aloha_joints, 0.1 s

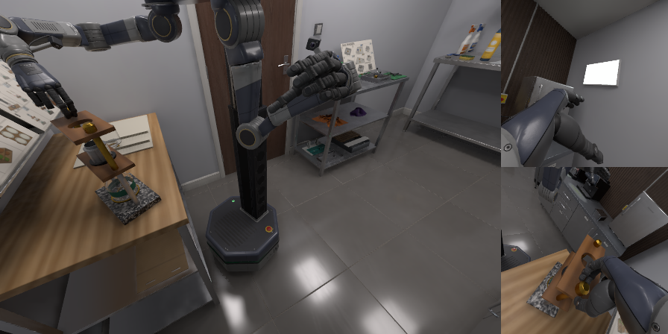R joints 42 86 -81 75 118 -82 -66, 503 -138 1179, 0 1 -100, -14 99 1, 32, tips 15 23 124, 24 70 125, 6 70 125, -10 40 66, -22 39 60. L joints 89 11 19 113 101 -93 -11, 240 477 1281, 92 -28 -26, -38 -63 -67, 96, tips 15 12 123, 21 -106 124, 4 -106 125, -13 -107 122, -28 -104 102. Torso joints 746. Base. Camera 497 667 1385, -53 -58 -62, -71 70 -5
[1.548, 0.189, 0.337, 1.964, 1.770, -1.616, -0.190, 1.00, 0.015, 0.012, 0.123, 0.021, -0.106, 0.124, 0.004, -0.106, 0.125, -0.013, -0.107, 0.122, -0.028, -0.104, 0.102, 0.730, 1.504, -1.410, 1.302, 2.056, -1.430, -1.153, 0.33, 0.015, 0.023, 0.124, 0.024, 0.070, 0.125, 0.006, 0.070, 0.125, -0.010, 0.040, 0.066, -0.022, 0.039, 0.060, 0.746, 0.000, 0.000, 0.000]

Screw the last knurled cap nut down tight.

[1.549, 0.193, 0.337, 1.965, 1.770, -1.617, -0.185, 1.00, 0.015, 0.012, 0.123, 0.021, -0.106, 0.124, 0.004, -0.106, 0.125, -0.013, -0.107, 0.122, -0.028, -0.104, 0.102, 0.559, 1.524, -1.405, 1.072, 2.100, -1.711, -1.558, 0.33, 0.015, 0.023, 0.124, 0.024, 0.070, 0.125, 0.006, 0.069, 0.125, -0.010, 0.040, 0.066, -0.021, 0.039, 0.060, 0.745, 0.000, 0.000, 0.000]
